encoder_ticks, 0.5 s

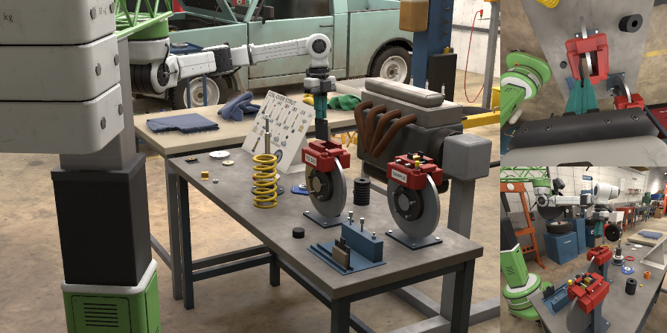R joints 17 86 80 67 -87 -95 63, 667 -484 1135, -9 -6 -99, 55 -83 0, 4. Torso joints 533. Base. Camera -1431 -501 1665, 94 11 -32, 11 -99 -2
2242,3022,2953,2808,1054,966,2766,4,533,0,0,2048

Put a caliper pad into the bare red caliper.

2236,2999,2960,2817,1071,981,2765,0,533,0,0,2048
